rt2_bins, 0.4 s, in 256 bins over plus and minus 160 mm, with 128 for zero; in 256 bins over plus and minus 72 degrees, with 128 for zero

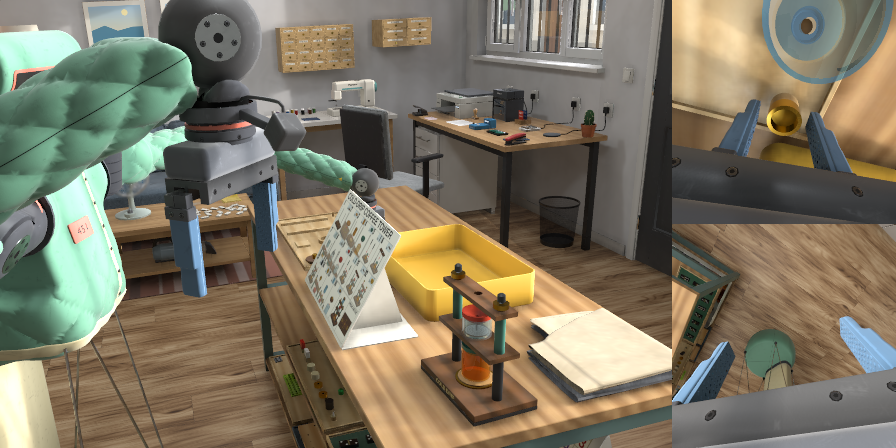R 587 -653 521, 0 0 -100, -43 -90 0, 110. L 741 641 39, 0 0 -100, 93 36 0, 49. Base. Camera 707 -1216 742, -3 95 -32, 100 2 -5

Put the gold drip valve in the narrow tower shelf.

0 128 128 128 128 128 128 0 128 128 129 128 128 128 254 128 128 128
